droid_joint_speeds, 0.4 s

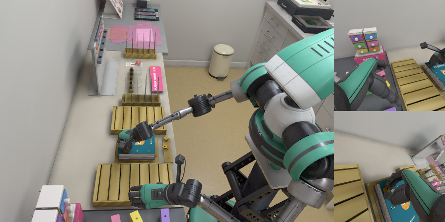R joints 53 17 -47 70 6 -95 84, 614 -195 37, 0 -1 -100, 59 -81 1, 13, tips 15 35 124, 24 65 125, 6 61 125, -10 43 56, -22 42 51. L joints 31 24 -14 107 44 -78 37, 547 115 170, 0 -56 -83, -100 0 -1, 96, tips 15 12 123, 21 -106 124, 4 -106 125, -13 -107 122, -28 -104 102. Torso joints 300. Base. Camera 640 631 1001, -18 -73 -65, -98 16 9

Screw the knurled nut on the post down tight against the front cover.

[0.23, -0.42, 0.16, -0.72, -0.19, -0.33, 0.68, 1.00, 0.001, 0.009, -0.005, 0.001, -0.004, 0.000, 0.000, 0.000, 0.000, 0.000, 0.000, 0.000, 0.000, 0.000, 0.000, 0.00, 0.00, 0.00, 0.01, 0.00, 0.00, 0.00, 0.00, 0.000, 0.000, 0.000, 0.000, 0.000, 0.000, 0.000, 0.000, 0.000, 0.000, 0.000, 0.000, 0.000, 0.000, 0.000, 0.000, 0.000, 0.000, 0.000]
